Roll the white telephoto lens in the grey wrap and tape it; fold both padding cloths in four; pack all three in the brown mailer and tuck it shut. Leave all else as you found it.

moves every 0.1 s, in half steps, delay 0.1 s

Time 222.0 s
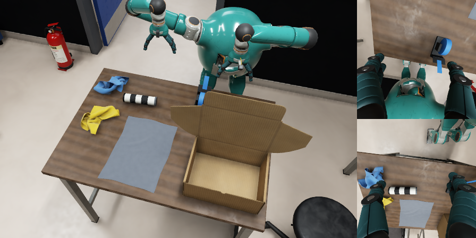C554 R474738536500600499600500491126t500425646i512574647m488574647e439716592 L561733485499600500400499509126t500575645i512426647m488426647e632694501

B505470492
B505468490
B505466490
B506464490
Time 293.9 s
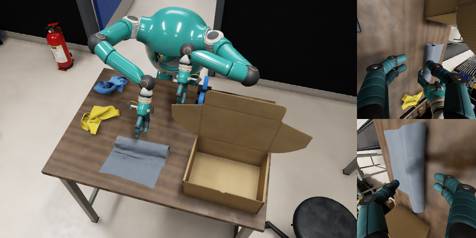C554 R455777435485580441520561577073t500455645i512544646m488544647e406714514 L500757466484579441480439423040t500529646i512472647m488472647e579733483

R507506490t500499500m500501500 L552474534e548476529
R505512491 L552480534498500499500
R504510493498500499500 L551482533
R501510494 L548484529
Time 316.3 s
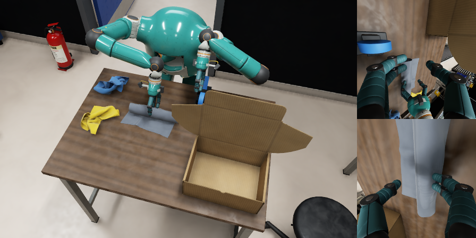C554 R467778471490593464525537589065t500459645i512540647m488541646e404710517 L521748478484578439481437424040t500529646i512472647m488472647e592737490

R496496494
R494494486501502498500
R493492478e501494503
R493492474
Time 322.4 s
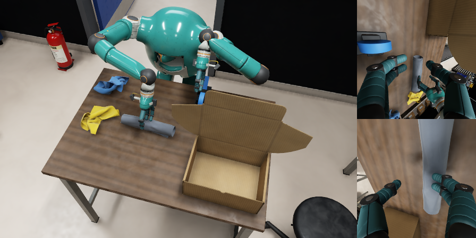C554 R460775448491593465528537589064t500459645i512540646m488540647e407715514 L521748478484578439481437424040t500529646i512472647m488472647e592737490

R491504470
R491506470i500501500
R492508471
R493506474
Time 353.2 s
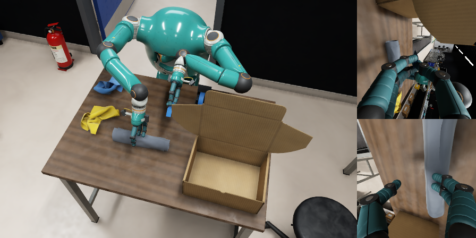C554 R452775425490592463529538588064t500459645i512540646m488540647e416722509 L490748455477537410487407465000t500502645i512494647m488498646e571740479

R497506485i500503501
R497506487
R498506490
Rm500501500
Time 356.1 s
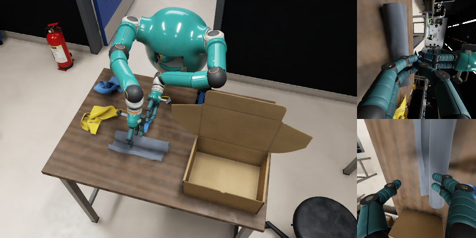C554 R451768420493596472529529591064t500459645i512540646m488540647e430723506 L463771449475523406489403479000t500502645i512494647m488498646e541729476

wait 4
L499500502
hold
hold
hold
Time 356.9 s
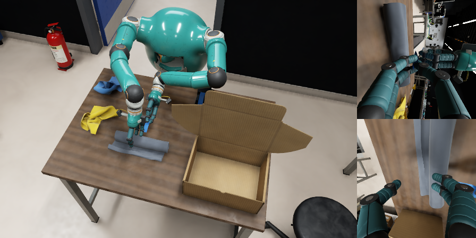C554 R451767420493596472529529591064t500459645i512540646m488540647e430723506 L463771449475523406489403479000t500502645i512494647m488498646e541729476

R502502505 L505494503
R504506513i500501500m500501500 L508488506e503478504
R508510524497500501500 L513480509503500499500e504460509
R509512530t500499500 L517476511e507446513
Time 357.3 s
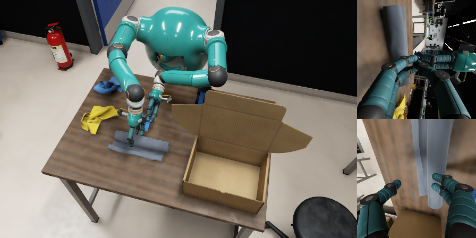C554 R451768422492596472529529591064t500459645i512540646m488540647e428722507 L464769450475523406489403479000t500502645i512494647m488498646e541727477

R510518537497498501500 L525476513505500498500
R512510538 L527466514
R509510527 L518478509503498499500e522494500
L505494503e513520493
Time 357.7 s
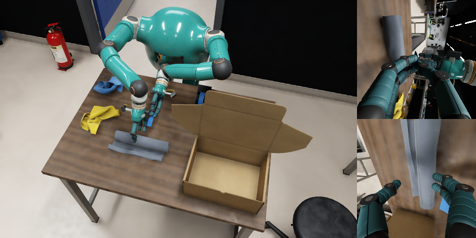C554 R454771430492595469528532591066t500458645i512541646m488541647e417719509 L469763453475526407489403477000t500502645i512494647m488498646e545718479

R500502500500500500500i500501500m500501500 Le510534489
R503506508t500499500 L513490502
R508514524497498501500 L530470511503500499500e534474508
R509520527496498503500i500501500m500501500 L544462516505500498500
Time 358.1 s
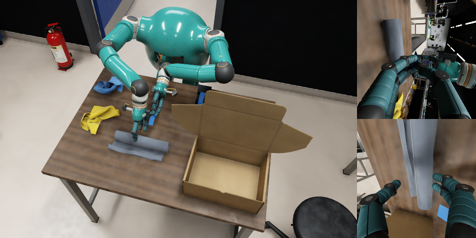C554 R454771431492595469528532590066t500458645i512541646m488541647e415719509 L470762453476526407488404476000t500502645i512494647m488498646e548722478

R507520517496500503500 L546462515507500499500
R506520505497500501500 L551468510507500499500
R504522502497500501500 L554470508508500497500
R503518504 L553474507506500496500
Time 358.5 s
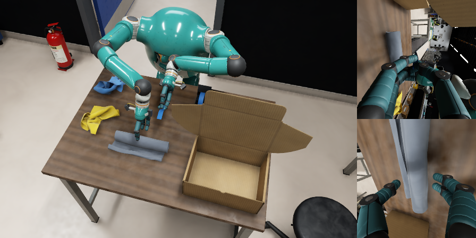C554 R456777435491594466527535590067t500457645i512542646m488542647e412720510 L482754456476532408487405471000t500502645i512494647m488498646e560716481

R501514503497500501500e497500501 L549478505505500498500
R500510500e497496501 L536486505505500498500e549516510
R500506500 L521492502e530546493
R500506500 L513496497e515570483
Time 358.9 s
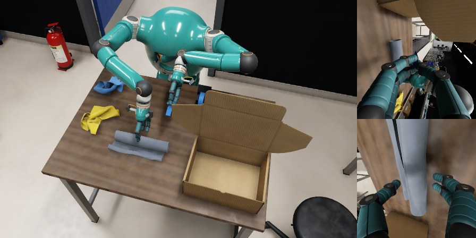C554 R456779435490593464527537589067t500457645i512542646m488542647e411720510 L491749458476536410486407467000t500502645i512494647m488498646e573714485

Re500500500 L501494503498502499500e500600473
R500502500 L503494504e488634471
R500504500 L517496498502498501500e483652480
R500506500498500499500 L522496496e478642491
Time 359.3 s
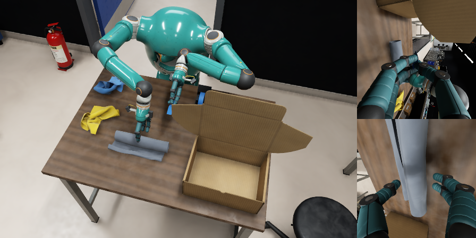C554 R456780435490593465527537589067t500457645i512542646m488542647e411720510 L492748458475536410485407467000t500502645i512494647m488498646e574735480

R500502500 L520496497502498501500e473614500
L513500497e482564504
L505502498500498500500
hold
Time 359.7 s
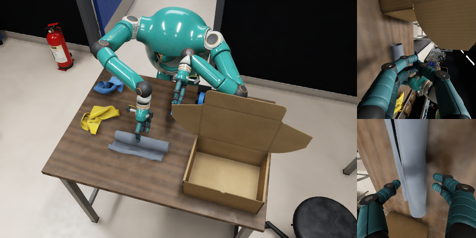C554 R456780435491593464527538589067t500457645i512542646m488542647e410720510 L496748458476538411485408465000t500502645i512494647m488498646e570759480

hold
R499504497
R498510495
R497516492
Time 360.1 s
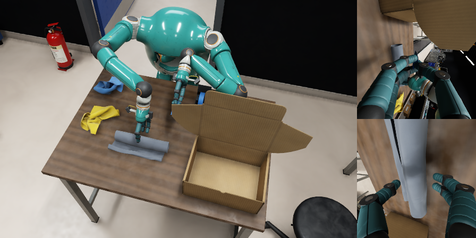C554 R456781435491593464527537589067t500457645i512542646m488542647e410721510 L496748458477538410485408465000t500502645i512494647m488498646e570759480

R497520489i500499500m500499500
R497522487
R499520488
R498518490
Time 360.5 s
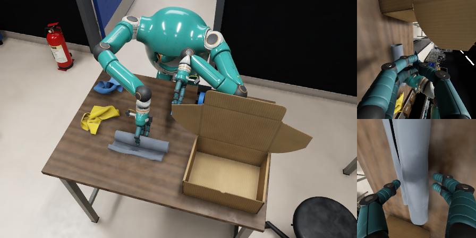C554 R455785432491593464527537589067t500457645i512541646m488541647e411723509 L496748458477538410485408465000t500502645i512494647m488498646e570759480

R497512492
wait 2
R500500500
hold
Rt500504500i500496500m500496500
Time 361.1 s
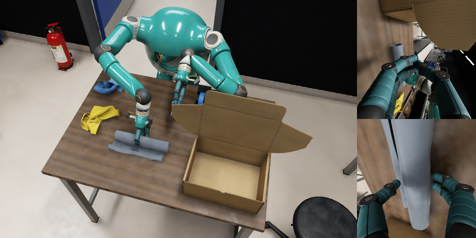C554 R455788431491593464527537589067t500457645i512541646m488541647e412725509 L496748458477538410485407465000t500502645i512494647m488498646e570759480

Rt500512500i500488500m500488500
Rt500512500i500488500m500488500
Rt500512500i500488500m500488500
Rt500512500i500488500m500488500
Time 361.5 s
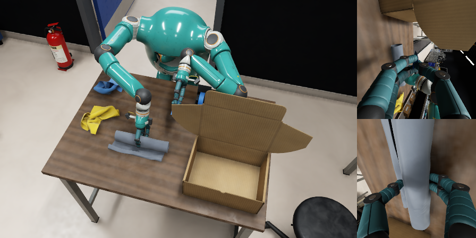C554 R455788431491593464527537589050t500465646i512532647m488533647e412725509 L496748458477538410485407465000t500502645i512494647m488498646e570759480

Rt500508499i500495499m500494499
Rt500517496i500488497m500488497
Rt500525492i500482495m500481494
Rm500481495
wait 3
R502494501
R501488503
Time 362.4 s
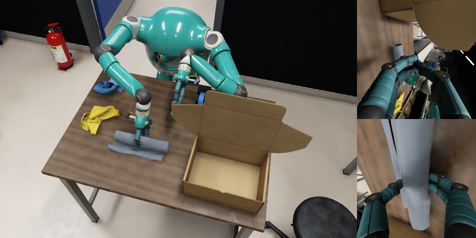C554 R455788431491593464527537589049t500466646i512532647m488532647e412725509 L496748458477538410485407465000t500502645i512494647m488498646e570759480

R499478502
R499470502
R498462504
R497456505502500501500
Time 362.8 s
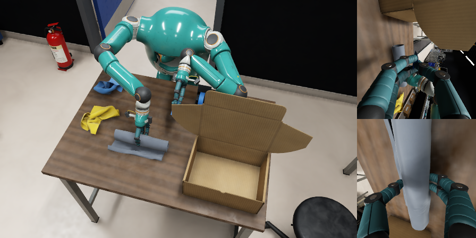C554 R455784431491593464527537589049t500466646i512532647m488532647e412723509 L496748457477538410485408465000t500502645i512494647m488498646e570759480

R499454506
R500454504503498499500
R497456505504498500500
R499456506504498500500
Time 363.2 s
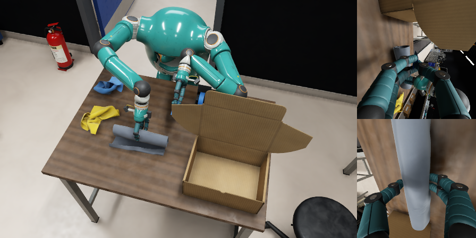C554 R455776433491593465527536589049t500466646i512532647m488532647e412719510 L496748457477538410485407465000t500502645i512494647m488498646e570759480

R502458505504498500500
R499458506505500498500
R500462504
R500470504503500499500
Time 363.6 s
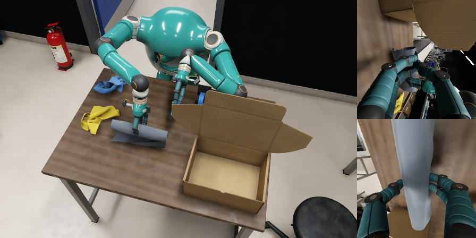C554 R454768434492594468525533591049t500466646i512532647m488532647e414716511 L496748457477538410485408465000t500502645i512494647m488498646e570759480

R500476504
R499482502
R499488502
hold
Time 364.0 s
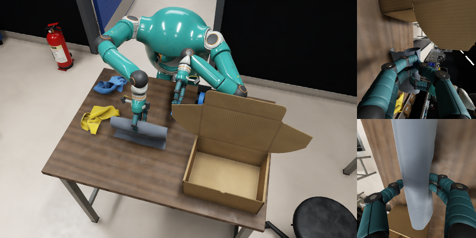C554 R454762434492595470526531591049t500466646i512532647m488532647e414714511 L496748457477538410485408465000t500502645i512494647m488498646e570759480

hold
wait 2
R501502503503500499500
R502508505504498500500
R503512511505498498500
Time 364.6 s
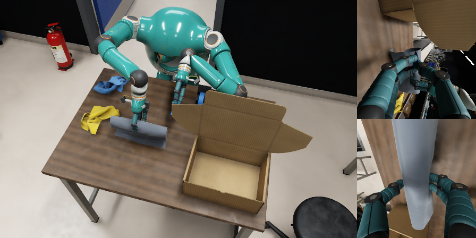C554 R454761435492595470526531591049t500466646i512532647m488532647e414714511 L496748457477538410485408465000t500502645i512494647m488498646e570759480

R504516513505500498500
R502520517508500497500
R505526521513498497500
R506528523513498497500
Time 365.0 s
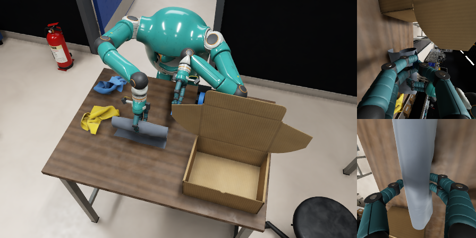C554 R455766437494597475525526593049t500466646i512532647m488532647e414716511 L496748458477538410485408465000t500502645i512494647m488498646e570759480

R509530527515498497500
R506526528515500497500
R508526529516500495500
R509524531516500495500
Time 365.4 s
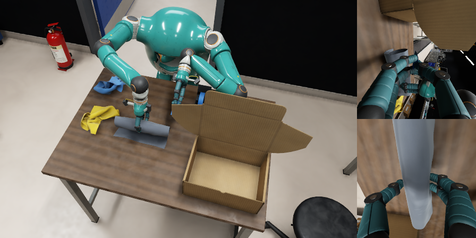C554 R456773443496599486525515596049t500466646i512532647m488532647e413719510 L496748457477538410485408465000t500502645i512494647m488498646e570759480

R509524531518500496500
R509524531518500496500
R509522531518500496500
R508518533518500496500
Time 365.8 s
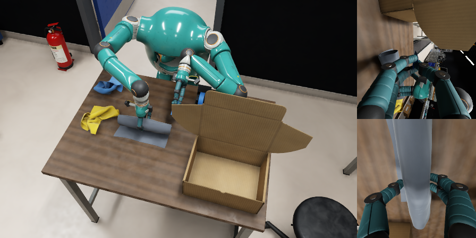C554 R458778450500600498525502597049t500466646i512532647m488532647e412722509 L496748457477538410485408465000t500502645i512494647m488498646e570759480

R509516534516500495500
R510512537516500495500
R508510538518500496500
R509510539518500496500e495506502
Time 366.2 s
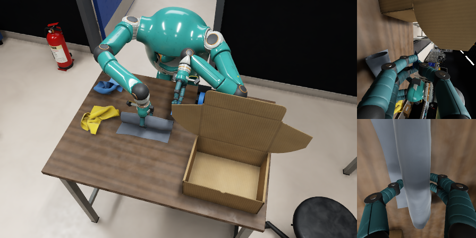C554 R460783458503599511525489596049t500466646i512532647m488532647e411725509 L496748457477538410485408465000t500502645i512494647m488498646e570759480

R511510539518500496500e497506501
R511508539516500495500e491508500
R511508539516500495500e490510502
R509504539518500496500
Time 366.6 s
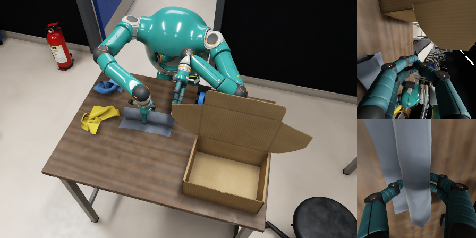C554 R462785465506597522524477594049t500466646i512532647m488532647e410727509 L496748458477538410485408465000t500502645i512494647m488498646e570759480

R509504539518500496500
R510506537515500497500
R509504531513500497500
R507502526511500497500
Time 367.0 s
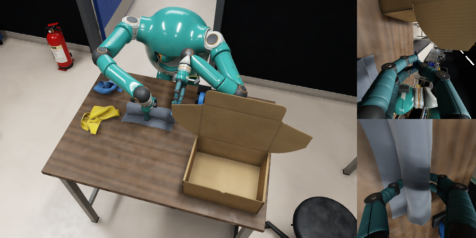C554 R464787475509593535523464590049t500466646i512531647m488532647e408730509 L496748457477538410485408465000t500502645i512494647m488498646e570759480

R504502522511500497500
R504502518508500497500
R503502511505500498500
R502502505
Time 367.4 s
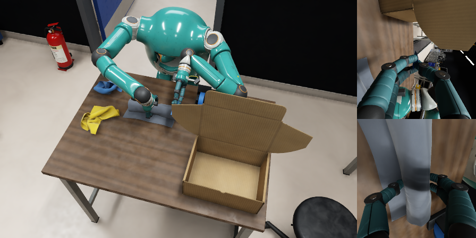C554 R466787479511590541523457588049t500466646i512532647m488532647e407731509 L496748458477538410485407465000t500502645i512494647m488498646e570759480

hold
hold
R500498500 L498498499
hold
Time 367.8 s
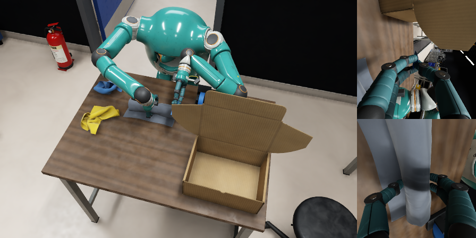C554 R466787480511590542522456587049t500466646i512532647m488532647e407731509 L496748458477538410485408465000t500502645i512494647m488498646e570759480

hold
hold
R500498500 L500500500
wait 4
R500498500
hold
hold
hold
R500500500t500521494i500484496m500483496
R501504503497500501500t500519495i500485497m500485497
Rt500513497i500491498m500490498
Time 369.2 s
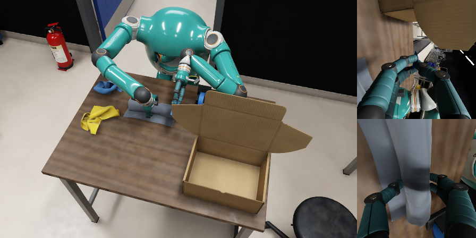C554 R466787480511590542522456587049t500466646i512532647m488532647e407731509 L496748457477538410485408465000t500502645i512494647m488498646e569759480

Rt500502499i500501499m500500499
R500502500499500502500t500494500i500508500m500507500
Rt500493500i500509500m500508500
Rt500492500i500508500m500508500
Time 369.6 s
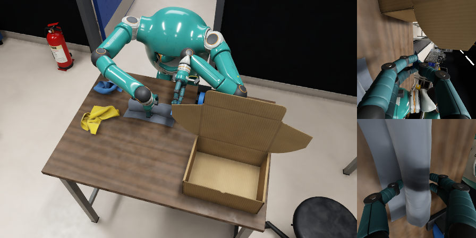C554 R466787480511590541523457588050t500466646i512533647m488533647e407731509 L496748457477538410485407465000t500502645i512494647m488498646e569759480

Rt500496500i500503500m500504500
Rt500499500
hold
hold
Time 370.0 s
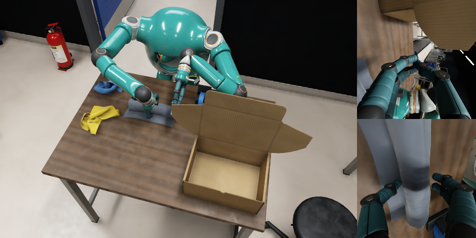C554 R466788480510591541523458588065t500458646i512540647m488540647e407731509 L496748457477538410485407465000t500502645i512494647m488498646e569759480

R500498500496500500500m500499500
R500496500490500502500
R500492500482500504500
R499490502478500507500
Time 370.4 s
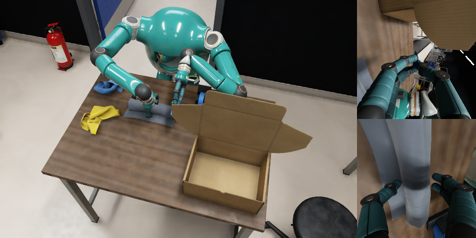C554 R466787480510593536523463590064t500459646i512540647m488540647e406730509 L496748457477538410485407465000t500502645i512494647m488498646e569759479

R499488502471500508500
R501486503467500508500
R501484503466500509500
R501484503466500509500
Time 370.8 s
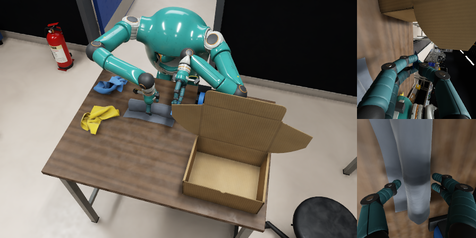C554 R466784480504599515525485596064t500459646i512540647m488540647e402724512 L496748457477538410485407465000t500502645i512494647m488498646e569759480

R501486503466500509500
R500486504464500509500
R502484505464500509500
R502484505466500509500
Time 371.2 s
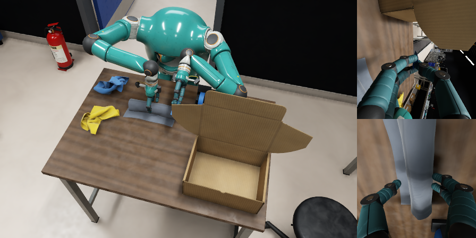C554 R466782480498600492525509596064t500459646i512540647m488540647e400717516 L496748457477538410485407465000t500502645i512494647m488498646e569759480

R502488505471500508500
R500490504476500508500
R500492504481500506500
R501494503487500503500
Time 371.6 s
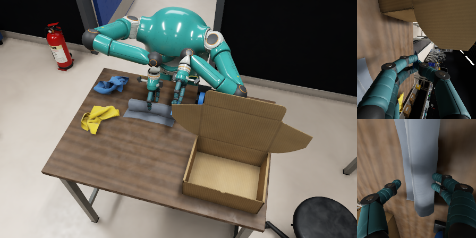C554 R466778481491594468524533591064t500459646i512540647m488540647e400711518 L496748457477538410485407465000t500502645i512494647m488498646e569759480

R500498500495500502500
hold
R500500500
hold
hold
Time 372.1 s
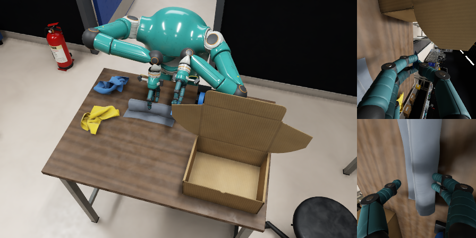C554 R466778481490593464523537590064t500459646i512540647m488540647e400710518 L496748457477538410485407465000t500502645i512494647m488498646e569759479

R500502500
R499506497e502496501
R499508493
R498506490
R497502489
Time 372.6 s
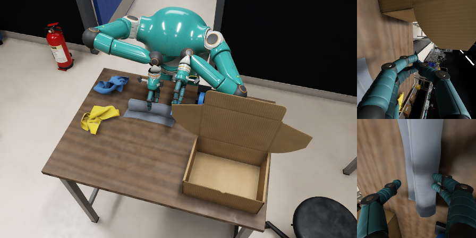C554 R466779480490593464523537590064t500459646i512540647m488540647e401710518 L496748457477538410485407465000t500502645i512494647m488498646e569759480

R496498487
R494494481
R494490477
R493492474
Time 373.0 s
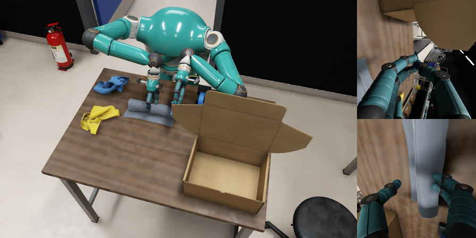C554 R465778478491593464523537590065t500459646i512540647m488540647e400710518 L496748457477538410485407465000t500502645i512494647m488498646e569759480

R494494477
R494496477
R494496477m500500499
R493498474
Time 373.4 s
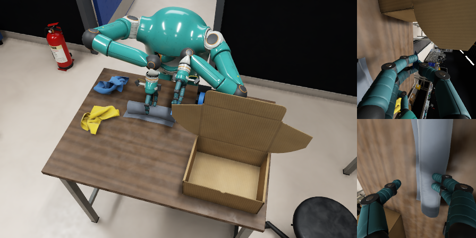C554 R464776472491593464523537590064t500459646i512540647m488540647e400711518 L496748457477538410485407465000t500502645i512494647m488498646e569759480

R493500474
R493502474m500501500
R493502474
R494504477i500502500
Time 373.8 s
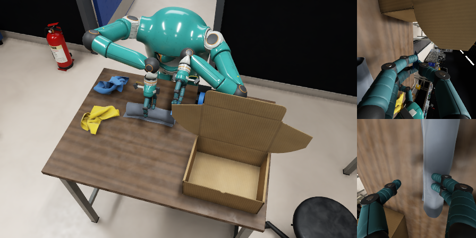C554 R462776466491593465523537590063t500459646i512539646m488539646e400712517 L496748457477538410485407465000t500502645i512494647m488498646e569759480

R492504476
R493506474i500502500m500502501
R493508474i500502500
R494508477
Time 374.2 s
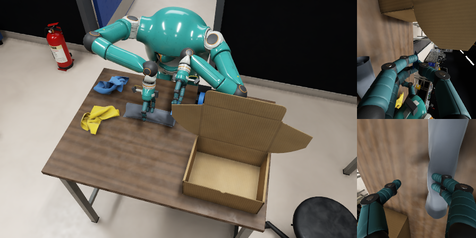C554 R461776462490593464523537590064t500459646i512539646m488539646e401713516 L496748457477538410485407465000t500502645i512494647m488498646e569759480

R495508479
R495508479
R494508481i500502501
R497506485i500501500
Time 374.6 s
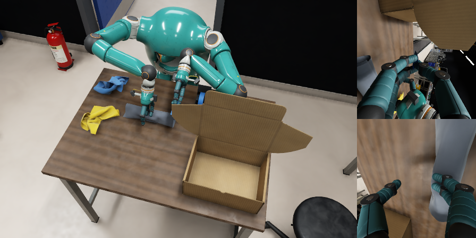C554 R460777457490593464523537590065t500459646i512540646m488540647e402715515 L496748457477538410485407465000t500502645i512494647m488498646e569759480

R497504487i500499500m500499500e503500499
R497504492e502496501
R498502495
hold
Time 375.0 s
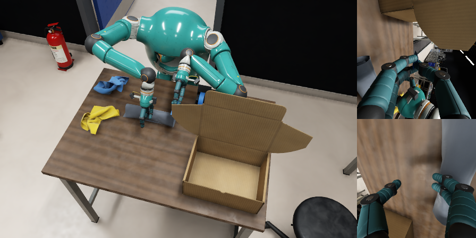C554 R459779454490593464523537590065t500459646i512541647m488540647e402716515 L496748457477538410485408465000t500502645i512494647m488498646e569759479

R501500498
hold
R500500500
hold
R500492500
R500484500
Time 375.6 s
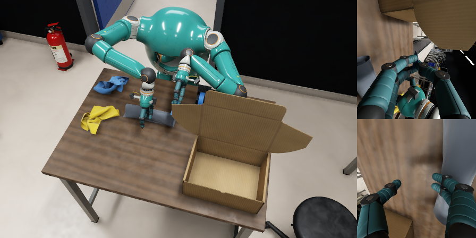C554 R459778454490593464523537590065t500459646i512540647m488540647e403716515 L496748457477538410485407465000t500502645i512494647m488498646e569759480

R500478500
R502476505
R505478525
R511486544
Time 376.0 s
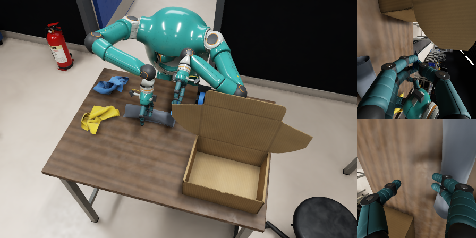C554 R459774455490593464523537590065t500459646i512540647m488540647e403714516 L496748457477538410485407465000t500502645i512494647m488498646e569759480

R514496552
R513506549
R509516539500500500500
R507520526
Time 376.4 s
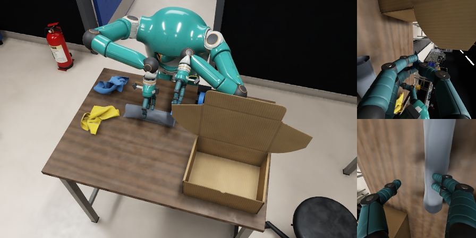C554 R462773465490593464523538590065t500459646i512540647m488540647e401711518 L496748457477538410485407465000t500502645i512494647m488498646e569759480

R505520516
R503516511
R502510505
hold
